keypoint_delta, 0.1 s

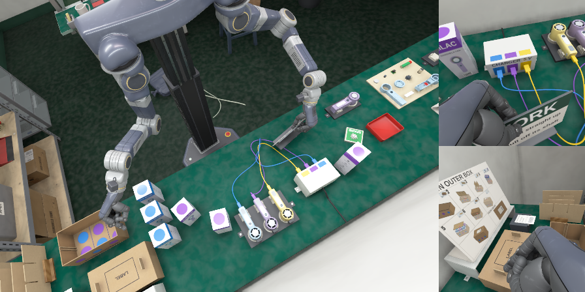R -431 805 93, 37 71 -60, -86 1 -52, 0, tips 21 44 80, 17 46 124, 7 44 74, -10 40 66, -22 39 60. L 242 971 537, -52 86 -5, -56 -29 78, 0, tips 15 -36 124, 20 -50 125, 5 -50 125, -12 -49 122, -27 -48 109. Base. Camera 1111, -11 90 43, 99 12 0

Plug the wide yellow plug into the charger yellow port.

R500500500t500500500i499502501m500500500r500499501l500500500 L486500470500499500500499500t502479492i500513495m500503498r500502499l500499501
